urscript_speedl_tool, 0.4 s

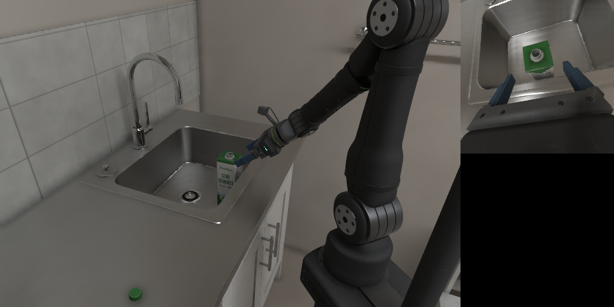R 49 538 914, -71 64 29, 37 0 93, 100. Camera 783, 0 50 86, 100 0 0

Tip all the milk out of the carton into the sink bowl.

speedl(in_tool([-0.001, 0.008, 0.025, -0.01, 0.00, 0.02]), a=5)
rq_move(23)
